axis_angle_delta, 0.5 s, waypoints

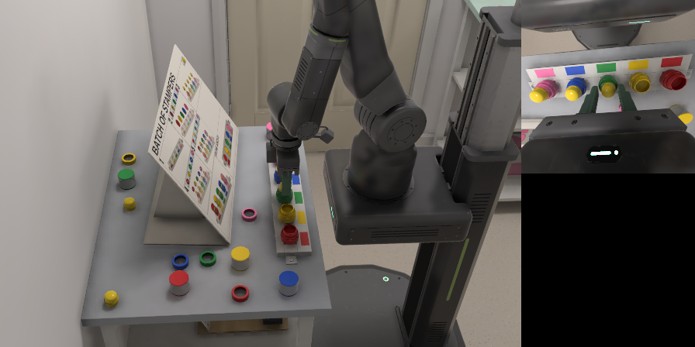R 277 -1 63, 0 0 -100, -1 100 0, 36. Base. Camera 385 1047 1013, -4 -75 -66, -100 5 0

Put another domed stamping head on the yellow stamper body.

position: 1.1 1.3 2.5; gripper: 4.3
base: 0.0 0.0 0.0
